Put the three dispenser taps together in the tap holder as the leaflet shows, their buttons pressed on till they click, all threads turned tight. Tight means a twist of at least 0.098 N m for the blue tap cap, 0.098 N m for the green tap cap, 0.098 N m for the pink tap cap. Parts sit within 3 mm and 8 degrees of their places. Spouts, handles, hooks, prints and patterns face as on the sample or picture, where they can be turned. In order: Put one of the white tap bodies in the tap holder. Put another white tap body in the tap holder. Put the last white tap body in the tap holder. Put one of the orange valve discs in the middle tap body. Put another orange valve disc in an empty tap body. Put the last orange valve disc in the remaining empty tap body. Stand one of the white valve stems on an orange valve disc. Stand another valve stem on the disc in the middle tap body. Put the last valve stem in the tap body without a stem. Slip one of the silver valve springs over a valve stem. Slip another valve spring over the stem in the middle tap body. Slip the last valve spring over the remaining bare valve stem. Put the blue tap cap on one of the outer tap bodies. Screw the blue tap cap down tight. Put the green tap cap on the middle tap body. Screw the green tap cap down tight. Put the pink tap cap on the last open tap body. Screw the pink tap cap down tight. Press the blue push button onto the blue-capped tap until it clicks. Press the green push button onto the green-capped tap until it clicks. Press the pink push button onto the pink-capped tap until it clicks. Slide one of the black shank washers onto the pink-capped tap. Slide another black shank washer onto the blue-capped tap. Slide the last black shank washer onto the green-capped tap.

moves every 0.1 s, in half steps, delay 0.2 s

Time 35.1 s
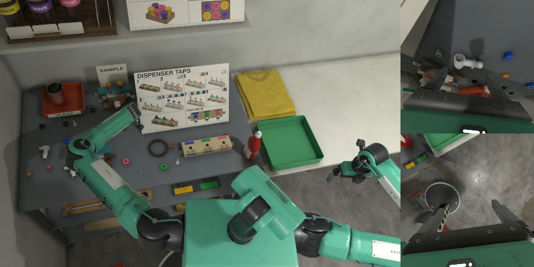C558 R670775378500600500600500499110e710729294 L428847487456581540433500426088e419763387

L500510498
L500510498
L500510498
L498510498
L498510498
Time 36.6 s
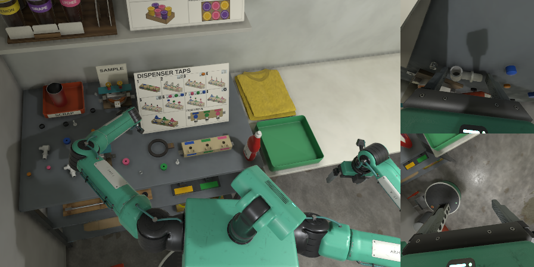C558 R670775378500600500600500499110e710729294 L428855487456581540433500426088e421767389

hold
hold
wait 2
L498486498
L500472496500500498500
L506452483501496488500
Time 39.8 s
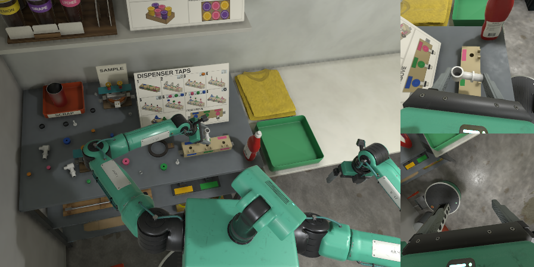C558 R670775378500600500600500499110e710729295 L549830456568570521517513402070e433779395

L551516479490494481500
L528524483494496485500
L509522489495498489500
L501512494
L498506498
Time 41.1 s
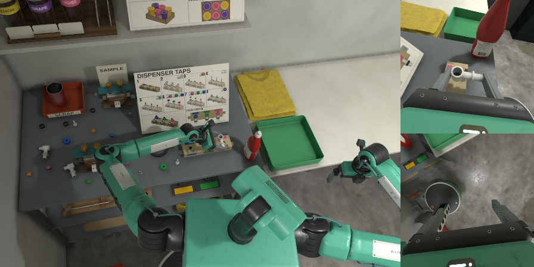C558 R670775378500600500600500499110e710729295 L562836452578559518522500402070e439788396

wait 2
L500498498
L504498498
L508498501500498498500
L508498501
L508500501
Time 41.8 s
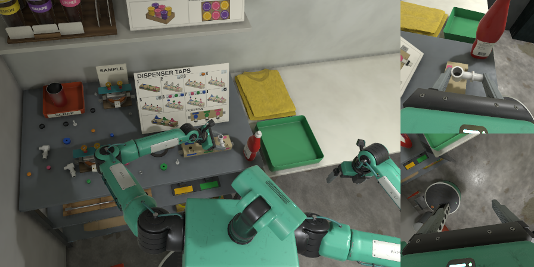C558 R670775378500600500600500499110e710729295 L562836452579559518522500403070e440789396

L508500501
L508502501
L508502501
L508504501
L506504501
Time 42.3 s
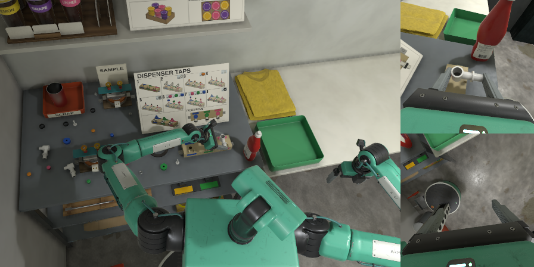C558 R670775378500600500600500499110e710729295 L565837453579559519523500403070e442789397

L506504501500498500500
L504506500
L504506500
L504508498
L502508498
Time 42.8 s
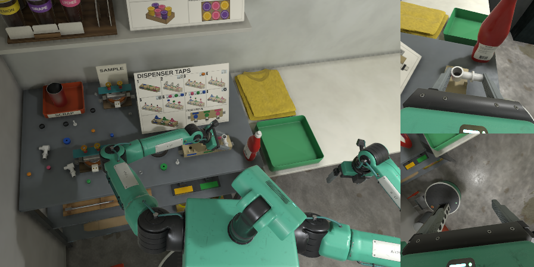C558 R670775378500600500600500499110e710729295 L567838454579559519524500403070e444790398

L500508498
L498508498
L498508498
L498508498
L498508498
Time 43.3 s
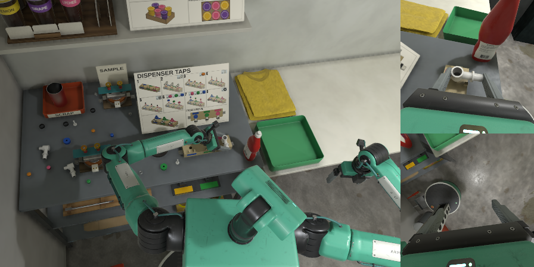C558 R670775378500600500600500499110e710729295 L568841454579559519524500403070e445792397

L498510498
L498512498
L496512498
L496508498
L496508498
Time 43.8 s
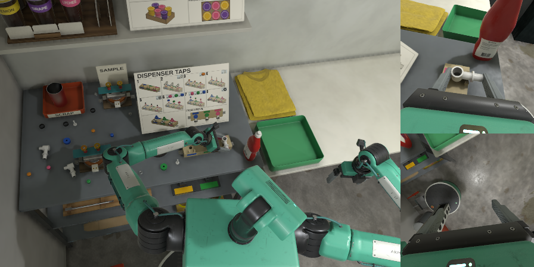C558 R670775378500600500600500499110e710729295 L568844454579559519524500403070e446794397

L496506498
hold
L496500498
hold
hold
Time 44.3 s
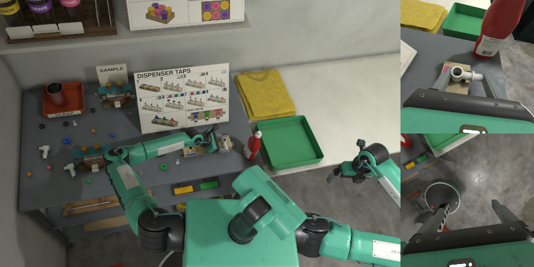C558 R670775378500600500600500499110e710729295 L568846454579559519524500403070e446795397

hold
L494498497500500500510
hold
hold
L498496498
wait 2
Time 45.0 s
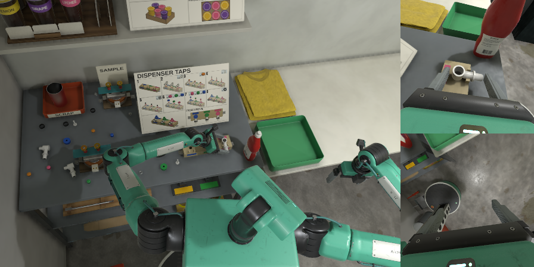C558 R670775378500600500600500499110e710729295 L567846454579559519524500403080e446795396

hold
hold
L498484498
L498470498
L494452497496496502500
L485438494492494503460
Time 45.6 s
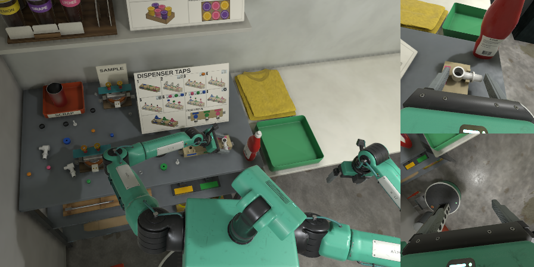C558 R670775378500600500600500499110e710729295 L568843454579559519524500403080e445793397

L459426489487488507500
L430426480483482510500e443434492
L408432476481480512500e430432478
L398444473479480512500
L392456474479478510500
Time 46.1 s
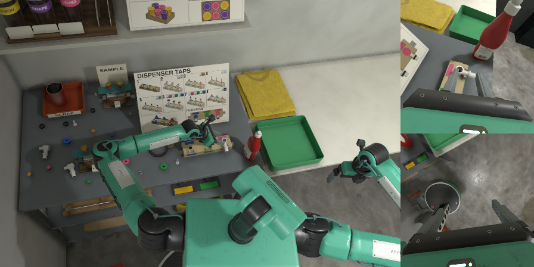C558 R670775378500600500600500499110e710729295 L555826451572566521536490407040e433779396

L390464474481476510500
L388470472481476512500
L386474471481476512500
L384478471483476510500e439460435
L382482471485476510500
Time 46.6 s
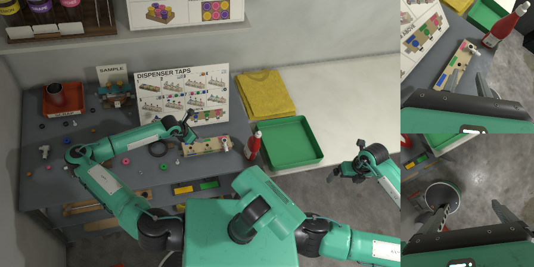C558 R670775378500600500600500499110e710729295 L526817444560577523557480420040e415768381

L384486471485474510500
L384488471485474510500
L384490473485472510500
L384492473487472511500
L384496473487472511500
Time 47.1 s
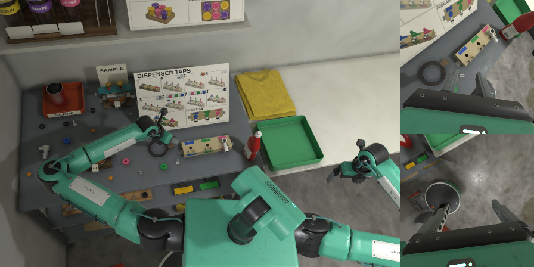C558 R670775378500600500600500499110e710729295 L496813437547585525576476439040e401760361

L382500471489472511500
L382502471491472511500
L384504471491472511500
L384506473491470511500
L384510473493470511500
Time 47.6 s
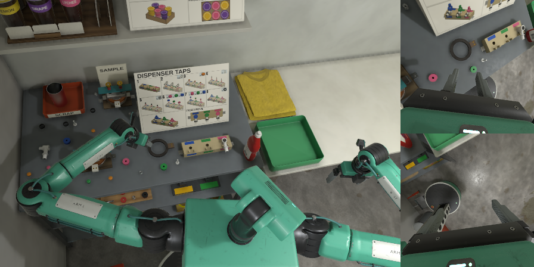C558 R670775378500600500600500499110e711729295 L465813430532591527591479463040e393756340

L384512471493470509500
L384514471495468510500
L384516473495468510500
L386520473497470512500
L386526471497470510500
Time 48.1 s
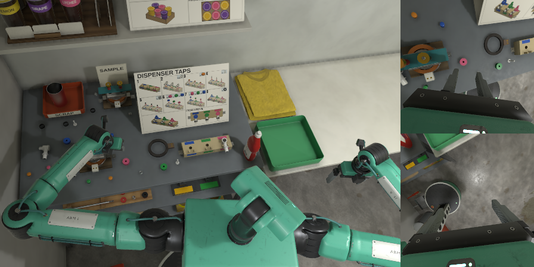C558 R670775378500600500600500499110e711729295 L435817423517594528599485492040e391752322

L388528472499468510500
Re500498502 L388534474501468510500e502496462
L390538474501468510500
L394546476501468508500
L400554475501470508500
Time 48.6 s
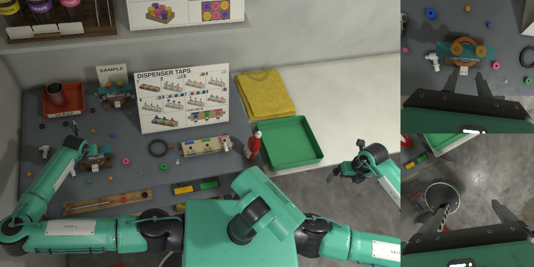C558 R670775378500600500600500499110e711729295 L405825416500595530598494520040e391749311

L418556479503474508500
L437554483503476508500
L461550488503482506500
L481540494504486504500
L492528497502492504500
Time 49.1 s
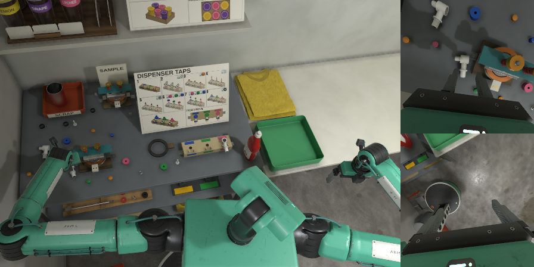C558 R670775378500600500600500499110e711729295 L386840412487595530591499541040e391749310

L498516498502496502500
L500506498
hold
hold
hold
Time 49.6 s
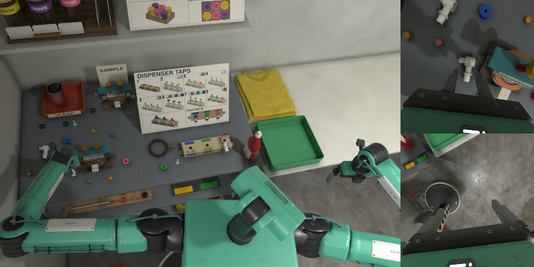C558 R670775378500600500600500499110e710729295 L384844411485594531589500545040e391749312

L502498498
L504498498
L504498498
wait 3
L502500498500498500493
L502504498
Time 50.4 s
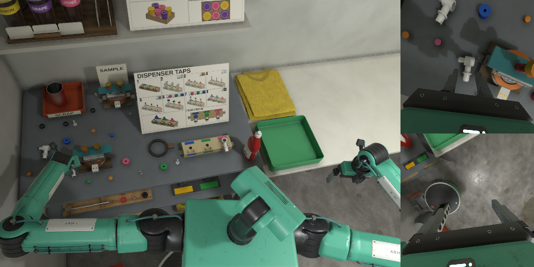C558 R670775378500600500600500499110e710729295 L385844411485594531589500545040e391749312

L504508496
L502510496
L502510496
L502510496
L502510496
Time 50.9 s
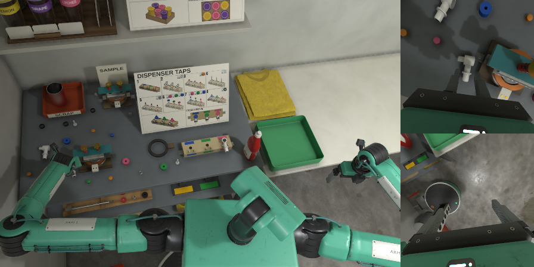C558 R670775378500600500600500499110e711729295 L385846411484594531589500546033e391750313

L502510498
L500510500
L500510500
L500510498
L500510496
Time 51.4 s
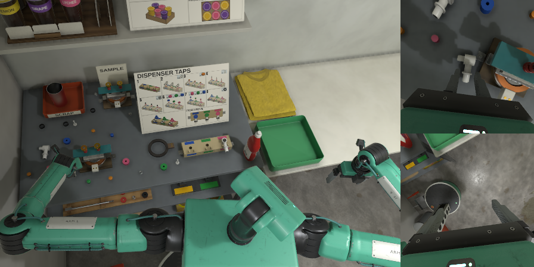C558 R670775378500600500600500499110e710729295 L386850411485594531589500546033e391750314

L500510496
L500510498
L502510498
L502510498
L500510498
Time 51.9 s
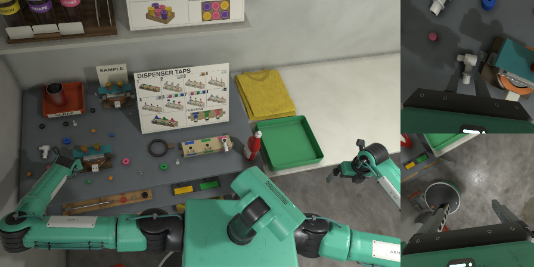C558 R670775378500600500600500499110e711729295 L386853411484594531589500546033e391751316

L500510498
L500508498
L502504500
hold
hold
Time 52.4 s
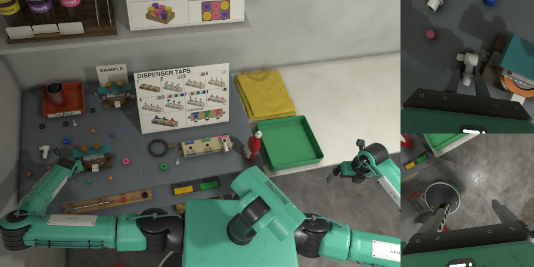C558 R670775378500600500600500499110e711729295 L386855411485594531589500546033e391752317

L500498498500500500486
hold
hold
hold
hold
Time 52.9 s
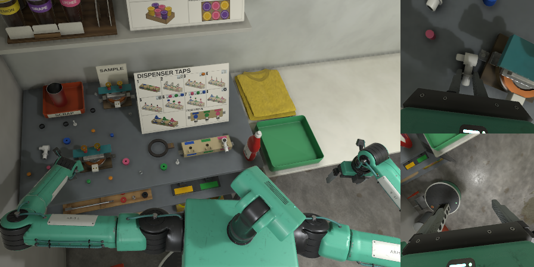C558 R670775378500600500600500499110e711729295 L386856411485594530589500546025e391752317

hold
L500486498
L500476498500502502500
L500478498496512502500
L500488498494522501500
L498492498492530501500
L494494497490534503500
L492494497490536503500
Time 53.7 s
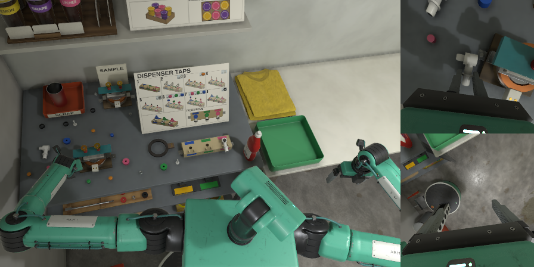C558 R670775378500600500600500499110e711729295 L386852411487595529593502536025e391751316

L494496495490536503500
L494498495490538501500
L494498497492538501500
L492498497492538501500
L492498495492536501500
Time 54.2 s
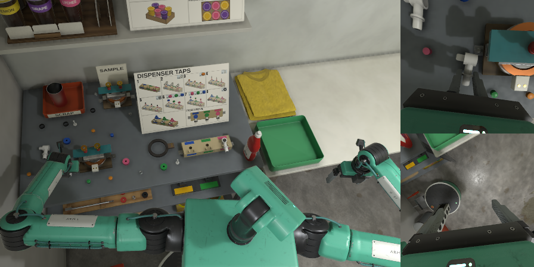C558 R670775378500600500600500499110e711729295 L384851410494597523600506503025e391751318

L492498495494536499500
L492498495494538499500
L492498497494538499500
L494498497494538497500
L494498497496538498500
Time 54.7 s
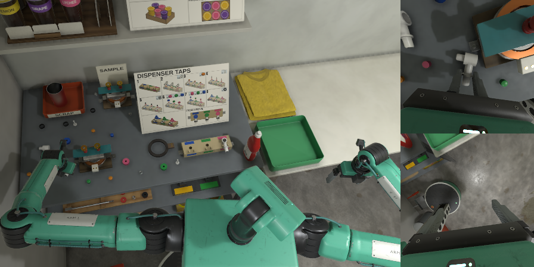C558 R670775378500600500600500499110e710729295 L382851410501599517595505469025e391752320

L492498495496538498500
L492498495496538498500
L492498495496538498500
L494498495496538496500
L494498497498538496500
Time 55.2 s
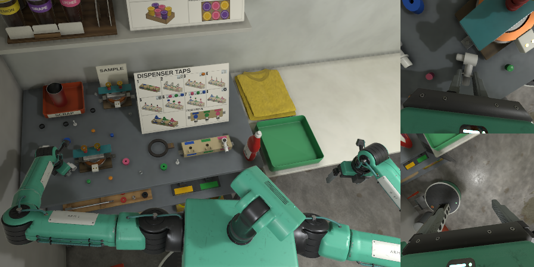C558 R670775378500600500600500499110e710729295 L380852409508599511579501439025e391754323

L492498497498538496500
L492496495498538496500
L494496495499538494500
L494496497501538494500
L494498497501538494500
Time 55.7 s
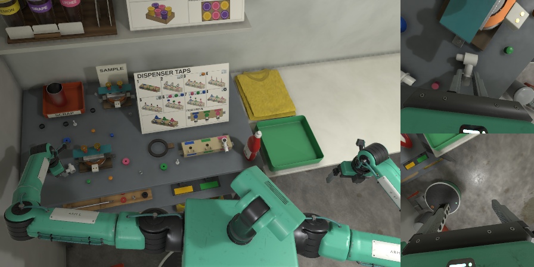C558 R670775378500600500600500499110e710729295 L378851409515599505553496415025e391755326

L492498495501538494500
L492496495501538492500e502502520
Re502502502 L492496497503536492500e502500522
L494496497503536492500
L494498495503536490500
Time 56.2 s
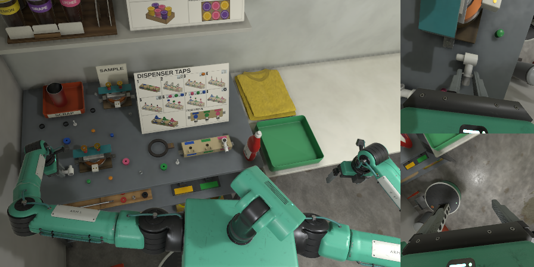C558 R670774378500600500600500499110e710728295 L376851408523597499521494402025e392756331

L494498495503538490500
L492500497505536490500
L494502497505532492500
L498502498503528492500
L500500498503522494500
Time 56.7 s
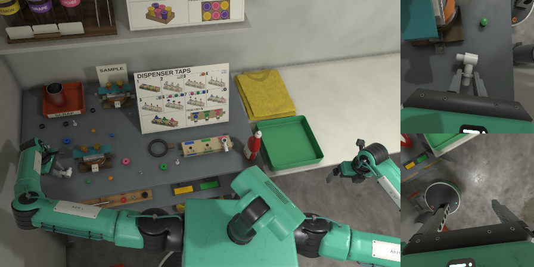C558 R670775378500600500600500499110e711729295 L374852408530595493488497401025e393759335

L500500498503514494500
L500500498502510496500
hold
L500498498500502500500
hold
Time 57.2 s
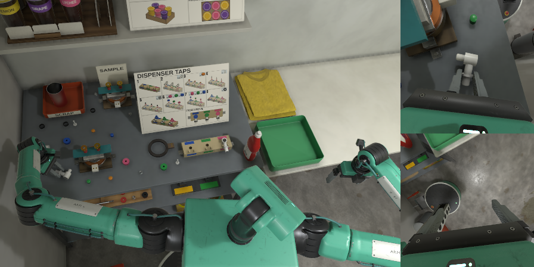C558 R670775378500600500600500499110e711729295 L373852408533594490472500404025e393760338

hold
L502500496
L502504496
L500508498
L500508500
L500508500
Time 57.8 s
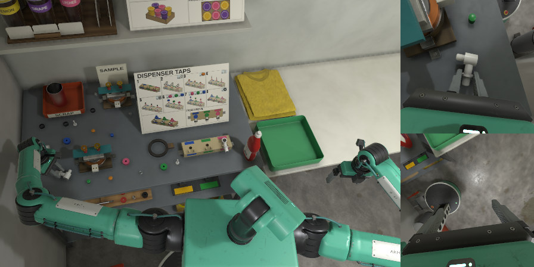C558 R670775378500600500600500499110e711729295 L373854407533594490472500404025e393760338

L502508498
L502506498
hold
hold
L502498498500502500515
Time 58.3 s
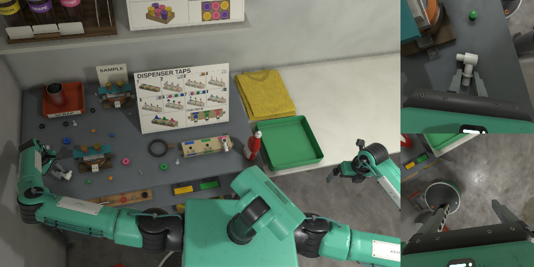C558 R670775378500600500600500499110e711729295 L373856407533594490472500404025e394761339

hold
hold
L500498498
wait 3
L502486498
L502472498
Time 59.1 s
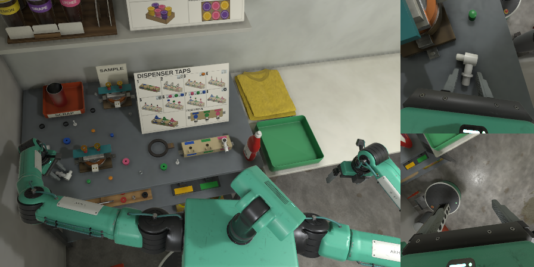C558 R670775378500600500600500499110e711729295 L373856407533594490471500404040e394761340

L500462498502496500500
L500460498502490502540
L500470496504480502540
L502484498508468503540
L500490498508462503524
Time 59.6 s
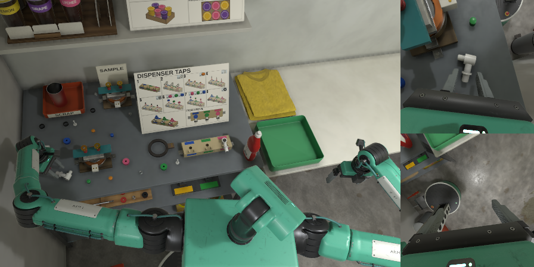C558 R670775378500600500600500499110e711729295 L374848407532594494478501402063e392758334

L500492498508460503500
L502492498508460501500
L502492496508460499500
L502492496510462497500
L502494498511462495500
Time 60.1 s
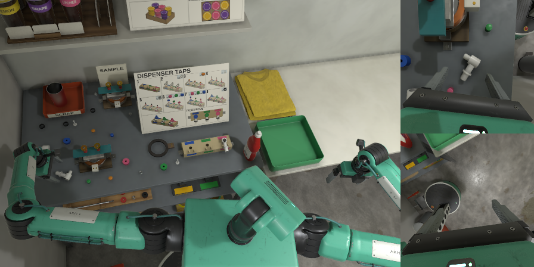C558 R670775378500600500600500499110e711729295 L374846407530595512514508401087e391754324

L504494498509462495500
L502492496509462493500
L504492496511462491500
L502492496511462491500
L504494496509462489500e501494468
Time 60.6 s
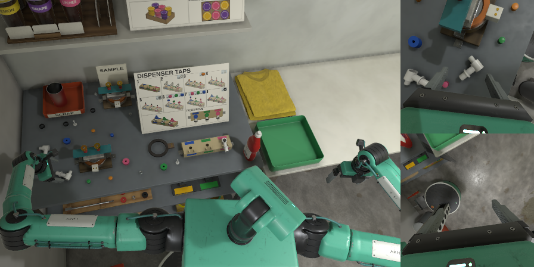C558 R670775378500600500600500499110e711729295 L374845407528591530547514413087e391750315

Re500500500 L504494496509464489500
L504494498511464487500
L504492498512464485500e501494474
L502494496512464483500
L504492496512466483500
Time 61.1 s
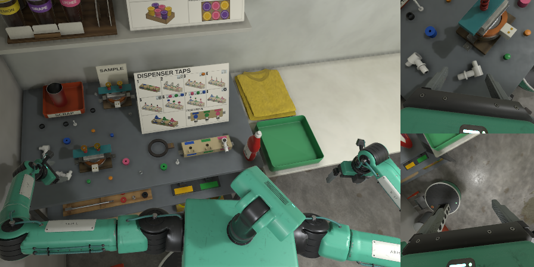C558 R670775378500600500600500499110e711729295 L375844407524585547575515435087e391748308

L505494494510468481500
L504494496512468481500
L504496498510472483500
L504498496510476485500
L502498496507482487500
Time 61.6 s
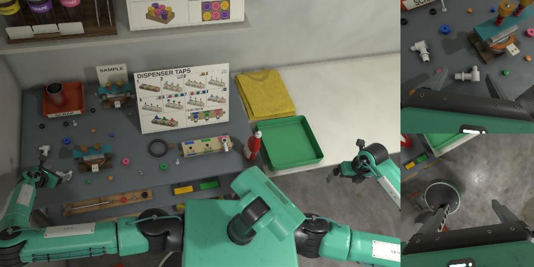C558 R670775378500600500600500499110e711729295 L376843407521576562592506461087e392747302

L500500496505488490500
L502498498505492494500
L502498498502496496500
hold
L500498500500500500500
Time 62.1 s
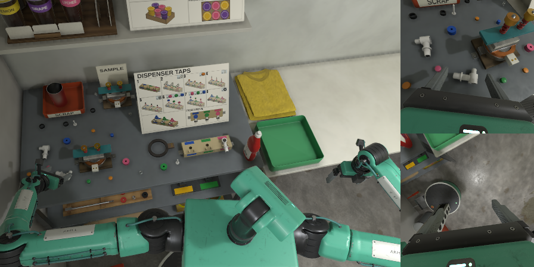C558 R670775378500600500600500499110e711729295 L376843406520571568596500472087e392748300

hold
hold
L502506498
L502518500500504500500
L500530500
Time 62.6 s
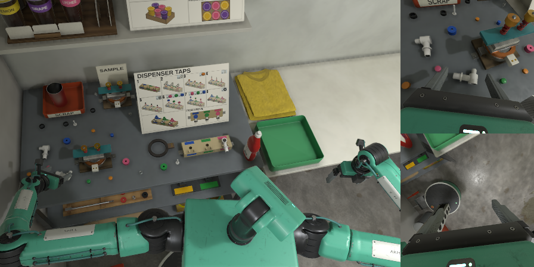C558 R670775378500600500600500499110e711729295 L376844406520571568596500472087e392748301

L500536500
L500534498
L500526498
L500518496
L502514498
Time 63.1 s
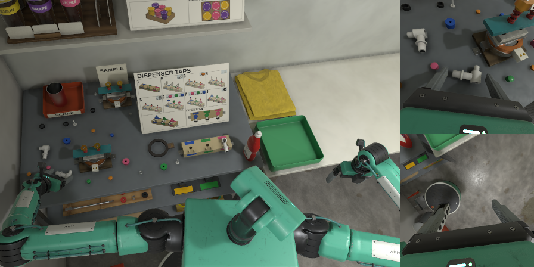C558 R670775378500600500600500499110e711729295 L376853407521571567595500470087e392751306

L502510498
L500506498
hold
hold
hold
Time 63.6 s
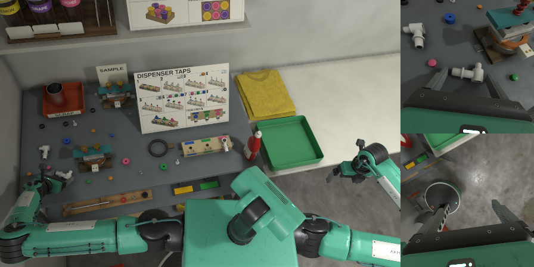C558 R670775378500600500600500499110e711729295 L376855407521571567595500470087e391752308

L502498498500500500475
hold
hold
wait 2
L500498498502500500492
hold
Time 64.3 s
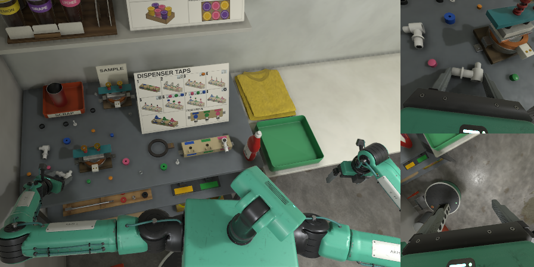C558 R670775378500600500600500499110e711729295 L376855407521571567595500470070e391752308

L500498498500500500500
hold
hold
L500484498
L504470498500498498500
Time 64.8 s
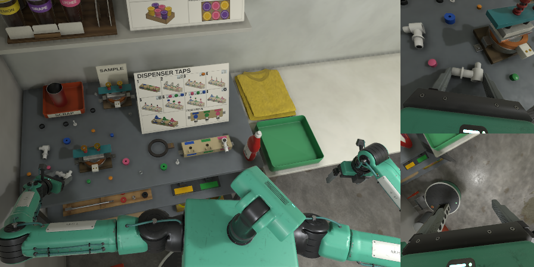C558 R670775378500600500600500499110e711729295 L376855407522571567595500470070e391752308

L514452498495494491500
L532440500490488483500
L556438500487484474500
L578442505485482470500
L590452508483480470500
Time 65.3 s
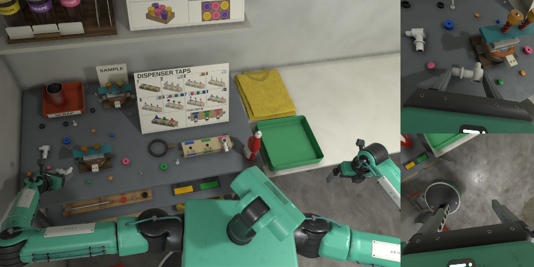C558 R670775378500600500600500499110e711729295 L382844407524572565597488478070e392746302

L596462508481478472500e502474496
L598470509481478472500e501478506
L599474511481478470500
L599482511479478470500
L601482515479478472500
